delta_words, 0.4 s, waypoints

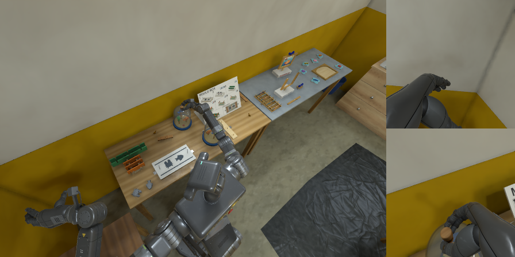R -51 1130 974, -76 65 2, 3 0 100, 23, tips 15 22 125, 24 62 126, 7 57 126, -10 43 56, -22 42 51. L -528 753 164, -66 50 56, 73 25 63, 96, tips 15 12 123, 21 -106 124, 4 -106 125, -13 -107 122, -28 -104 102. Base. Camera 2139, 2 83 56, 100 -3 0

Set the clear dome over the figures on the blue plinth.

R left 1 down 1 tipaway 0 open 29t500493500i500514500m499525499r500498506l500498505 L away 1 tipaway 0
